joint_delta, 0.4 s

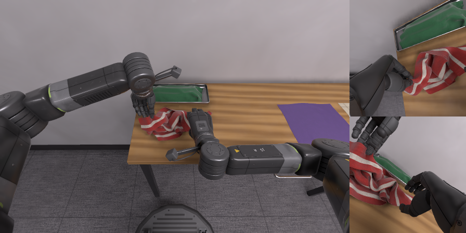R joints 54 36 -89 130 -15 -89 86, 425 -63 888, 50 5 -86, 86 8 50, 40, tips 14 19 125, 21 74 126, 4 74 126, -12 75 122, -28 77 109. L joints 75 30 -75 106 58 -100 89, 453 86 921, -30 -10 -95, -90 -31 31, 0, tips 14 -42 125, 20 -52 126, 2 -48 126, -13 -47 122, -28 -49 110. Torso joints 294. Base. Head 0 50. Camera 88 0 1378, 61 0 -79, 0 -100 0

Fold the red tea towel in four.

R500500500500500500500501t500500500m500500499r500500500l500500500 L525549497557461539403501t504470485i500519492m503509495r500500500l500500500 B500500500
